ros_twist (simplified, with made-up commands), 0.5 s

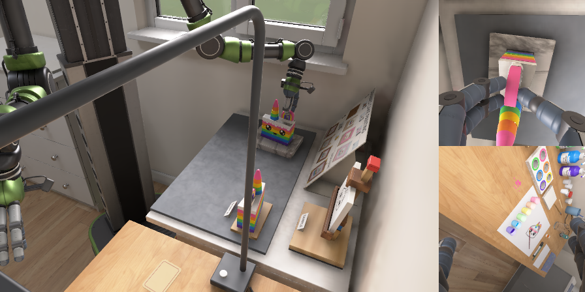R 565 -385 297, 62 -19 -76, 77 -1 64, 126, tips 0 -75 146, 12 74 147, -12 74 147. L 342 591 190, -7 10 -99, 44 -89 -12, 12, tips 0 14 145, 12 -14 147, -12 -15 147. Base. Camera 1114 -273 835, -67 45 -59, 56 83 0

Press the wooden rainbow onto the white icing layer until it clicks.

right_twist: {linear: {x: 0.000, y: 0.000, z: 0.000}, angular: {x: 0.00, y: 0.00, z: 0.00}}
right_gripper: {position: 0.126}
right_thumb: {thumb_x: 0.000, thumb_y: 0.000, thumb_z: 0.000}
right_index: {index_x: 0.000, index_y: 0.000, index_z: 0.000}
right_middle: {middle_x: 0.000, middle_y: 0.000, middle_z: 0.000}
left_twist: {linear: {x: -0.001, y: -0.001, z: 0.013}, angular: {x: 0.00, y: 0.00, z: 0.00}}
left_gripper: {position: 0.041}
left_thumb: {thumb_x: 0.000, thumb_y: 0.042, thumb_z: 0.004}
left_index: {index_x: 0.000, index_y: -0.041, index_z: 0.002}
left_middle: {middle_x: 0.000, middle_y: -0.036, middle_z: 0.000}
cmd_vel: {linear: {x: 0.000, y: 0.000}, angular: {z: 0.000}}
